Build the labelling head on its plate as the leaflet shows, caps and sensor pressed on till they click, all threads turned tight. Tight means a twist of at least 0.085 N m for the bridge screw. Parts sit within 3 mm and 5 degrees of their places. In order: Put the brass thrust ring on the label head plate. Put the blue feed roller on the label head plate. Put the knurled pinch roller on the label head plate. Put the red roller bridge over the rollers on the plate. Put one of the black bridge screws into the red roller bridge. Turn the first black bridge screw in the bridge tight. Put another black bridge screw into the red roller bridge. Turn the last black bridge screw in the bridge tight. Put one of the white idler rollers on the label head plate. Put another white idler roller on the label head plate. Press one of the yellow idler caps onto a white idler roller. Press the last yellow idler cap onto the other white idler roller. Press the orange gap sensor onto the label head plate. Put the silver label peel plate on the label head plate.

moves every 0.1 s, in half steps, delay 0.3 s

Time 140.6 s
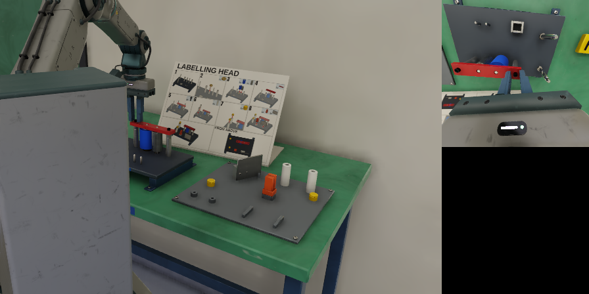C521 R440596544501600499403501524018e428506463

R500500500500388500500
R501500498500412500500
R501498498500456500500
R498500499500488500500
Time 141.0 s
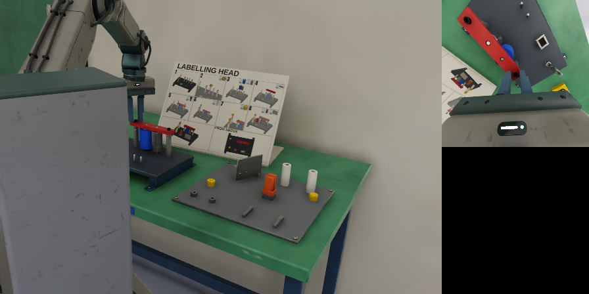C521 R439597544501600499422500437018e436505462

hold
R500500500
R500500500500500500482
R500500500
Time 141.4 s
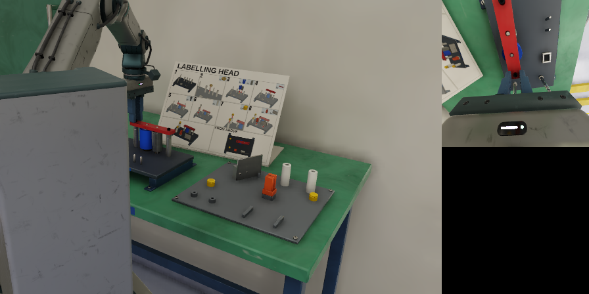C521 R439596544500600500445500417018e437505462

hold
hold
R500500500500528500500
R500500500500574500500
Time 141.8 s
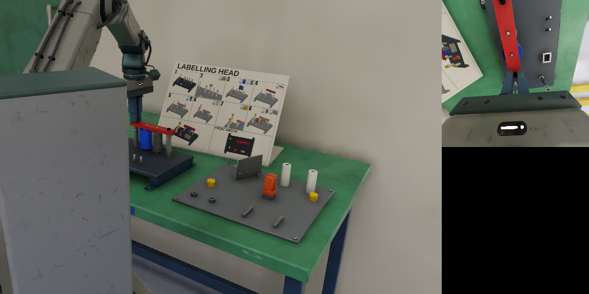C521 R439596544501600500445500417008e437505462

R500500500500608500500
R500500500500620500500
R500500500500622500500
R500500500500622500500
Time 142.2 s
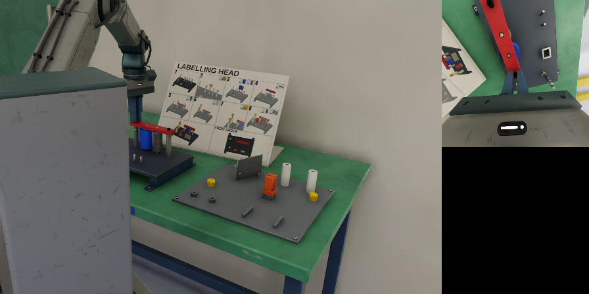C521 R440596544501600499420500440008e434505462

R500500500500622500500
R500500500500622500500
R500500500500622500500
R500500500500622500500
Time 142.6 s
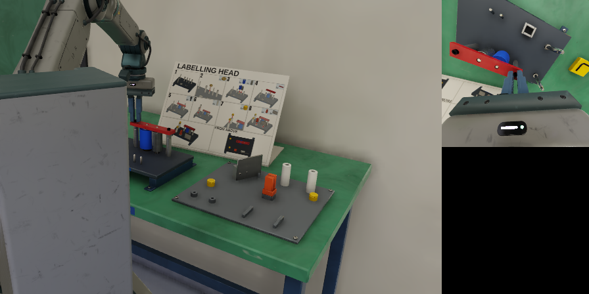C521 R440596544500600499403501524008e427506463

R500500500500622500500
R500500500501622498500e477506503
R500500500501622498500
R500500500500622500500
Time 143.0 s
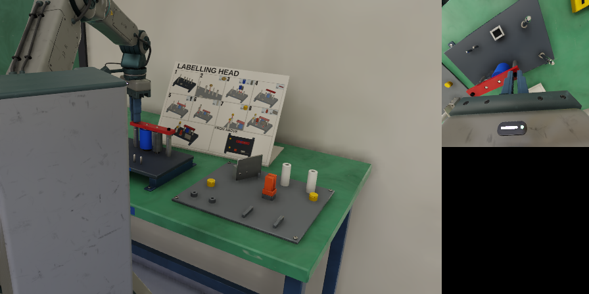C521 R440596544500600499458501591008e421507464

R500500500500596500500
R500500500500550500500
hold
hold
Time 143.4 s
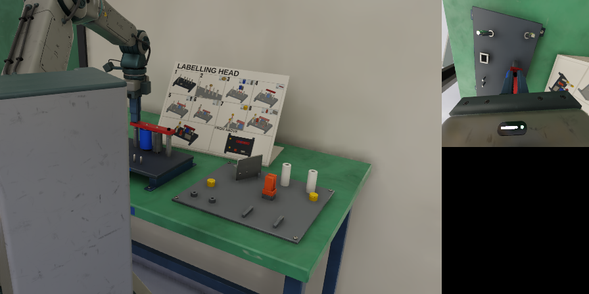C521 R440596544500600499533501594008e417508464

R503500499500500500534
hold
R500500500
hold
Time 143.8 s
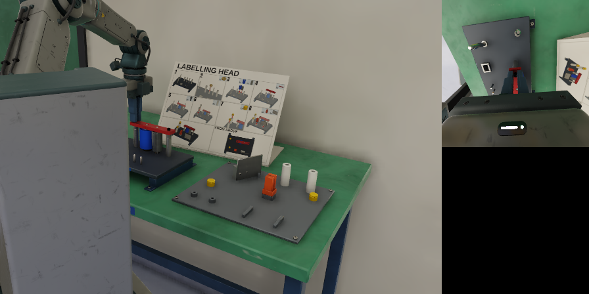C521 R440596544500600499552500585008e415509465

R500498500500498500500
R510484496500488500500
R524472490501474503500
R549472482501450507500
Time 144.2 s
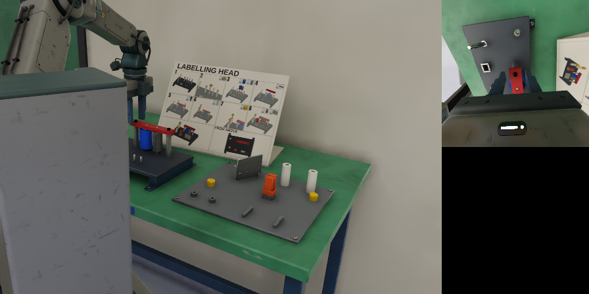C521 R440596544500600499552500585042e416509465

R572480474502428510500
R584488470502414512500
R583494468499410513500
R581498467497408512500
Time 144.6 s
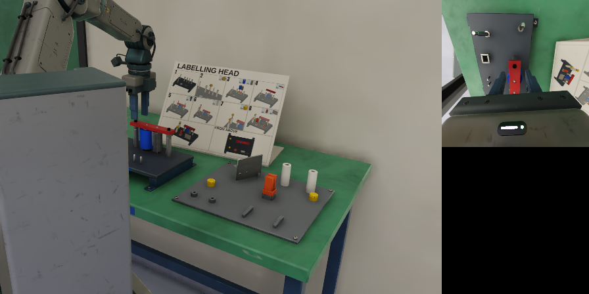C521 R445592542498600500535501594042e420506463

R581500467497408512500
R579500468495408511500
R577502467492408510500
R576502469490408509500
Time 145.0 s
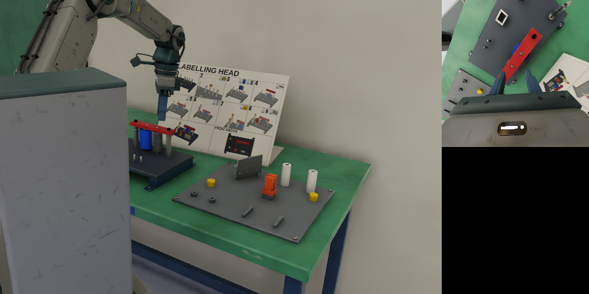C521 R462590536490599495472502596042e435504461

R577504467489408506500
R579504468488408503500
R578504470488408503500
R579506472487408501500
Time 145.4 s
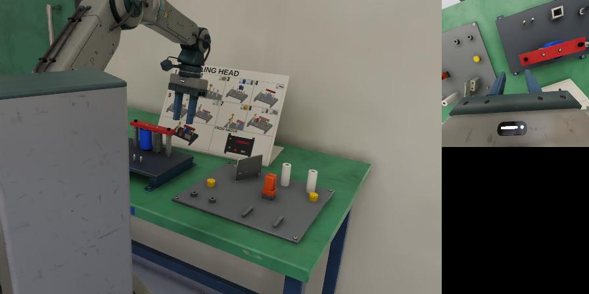C521 R480591528490598481414501551042e450510462

R580506471487408499500
R579506472489406495500
R581506473490406493500
R582506476490408493500
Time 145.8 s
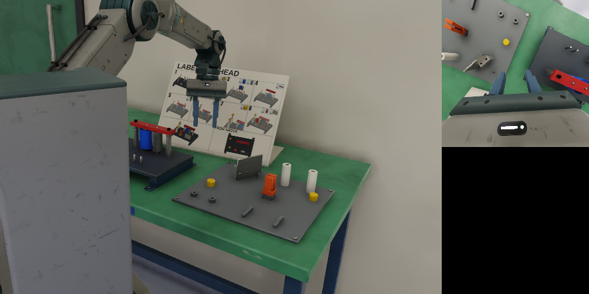C521 R497592522504595470401500486042e456514463

R583506478490408492500
R582508480494408489500
R582508480495408487500
R582510480497408488500
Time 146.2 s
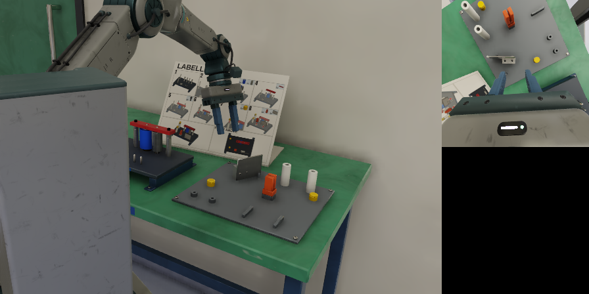C521 R514593516527593474432499427042e459509458

R584514481498408488500
R586518482501408487500
R584520481503408488500
R577526482506416492500
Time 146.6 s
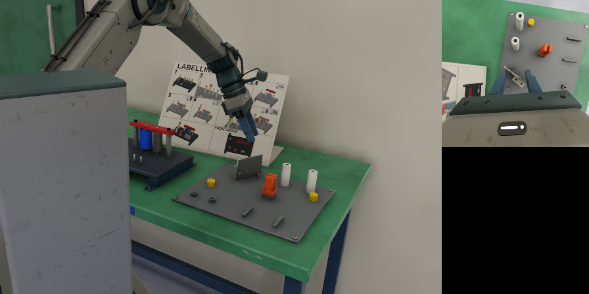C521 R532596512545589495492499400042e464502447

R567528485508428492500
R545528491507448494500
R524522495504466495500
R507512499503484499500
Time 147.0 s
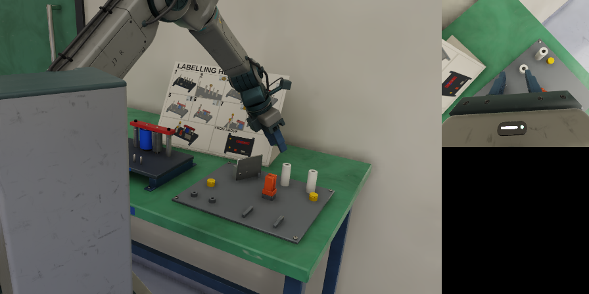C521 R548601509544586526552499415042e479502433

hold
R500502500
R500500500500500500500
R500504500
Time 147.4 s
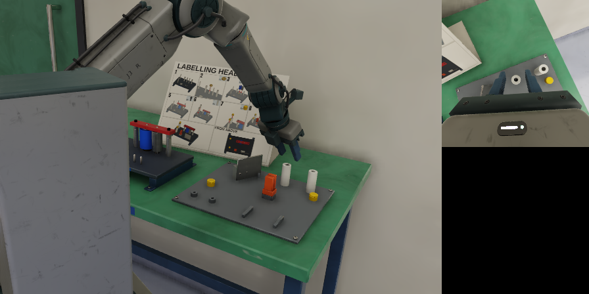C521 R553605508540584537569500428042e486504428

R500518500
R500538500
R500554500
R499556502
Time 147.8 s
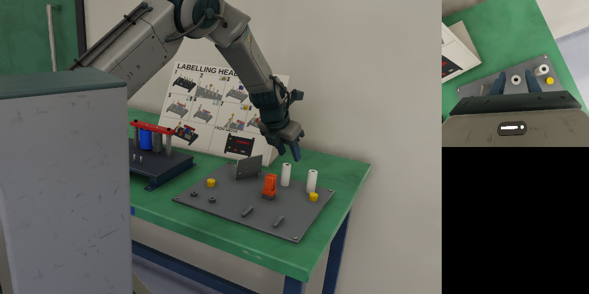C521 R553605508539584537569500428042e486505428

R500544500
R500526500
R501512498
hold
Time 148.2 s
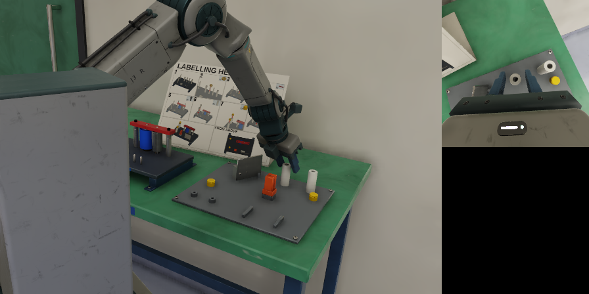C521 R553615508539584537569500428042e488509432

hold
hold
R498498499500500500460
R500500500500500500460
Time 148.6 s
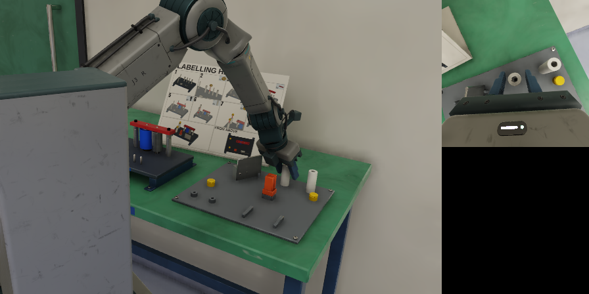C521 R553618507539584537569500428042e488510434

R500500500500500500460
hold
R500498500500500500469
hold
R500488500
R500470500
R496446500500498500500
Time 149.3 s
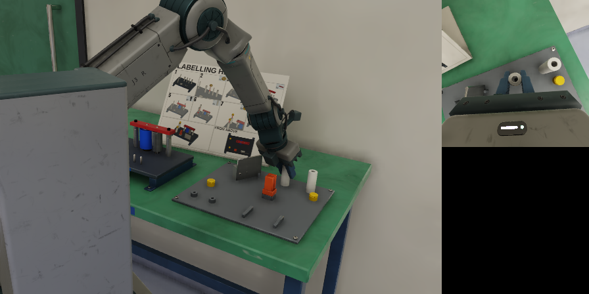C521 R553618508539584537569500428023e488510434

R490424504
R469418513500494500500
R440428525500490500500
R416444534500486500500
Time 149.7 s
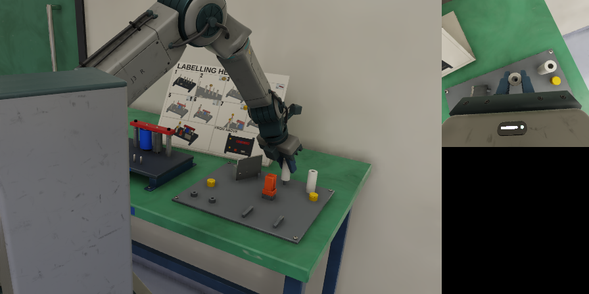C521 R552612508539584538569500428023e487508431

R405458540500486500500
R402466541500486500500
R400472541499484502500
R400476541499484502500
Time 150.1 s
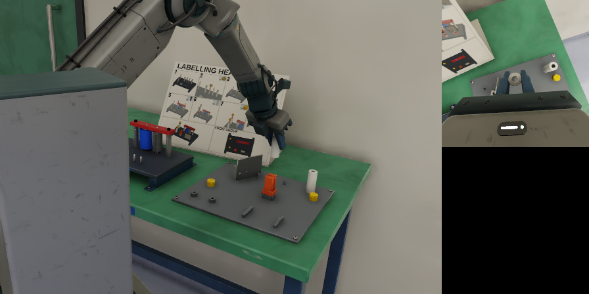C521 R539596513536584541575500434023e478497426

R400478541500484500500
R397480543500484500500
R397482543500482500500
R398486542500482500500
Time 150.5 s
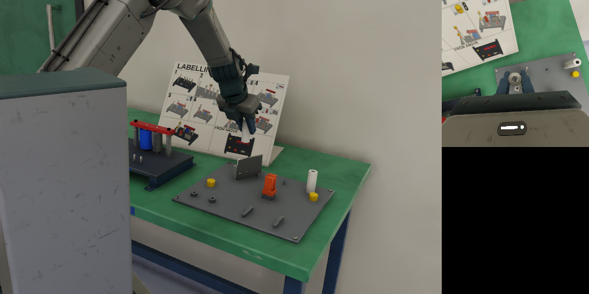C521 R521591521532584544581500441023e471493427

R399486540500482500500
R398486542500484500500
R398488542499484502500
R398488542499482502500
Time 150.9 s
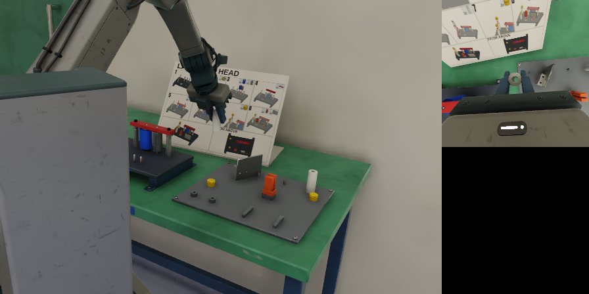C521 R497587531526584548588500453023e462490431

R398490542500482500500
R396492541502482501500
R395494543502484501500
R398494542500484500500
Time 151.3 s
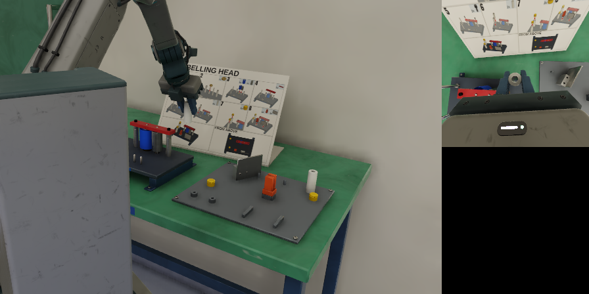C521 R476584539519584550593500464023e456489435

R398496542500484500500
R398498542500484500500
R398498542500486500500
R401502539500486500500
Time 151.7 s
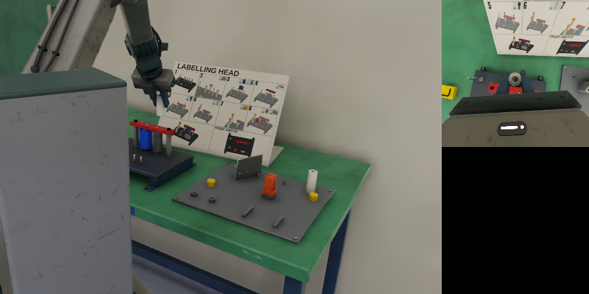C521 R454583548513584552597500476023e450491441

R409506535502488501500
R427510528502490501500
R453514519
R476516510500496500500
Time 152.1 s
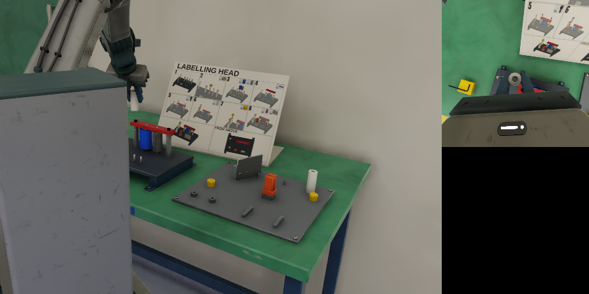C521 R435583556508584553599500485023e445494447

R492512503
hold
R501502498
hold
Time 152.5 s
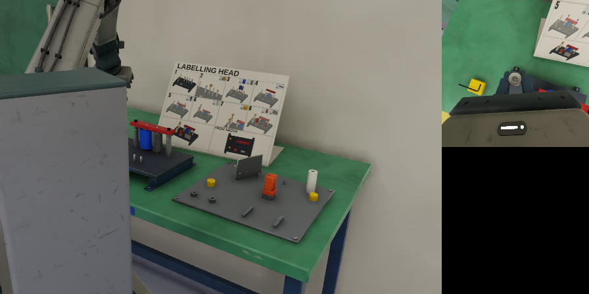C521 R424587560505584554600500490023e441497452

hold
hold
R500510500
R500518500
R500520500
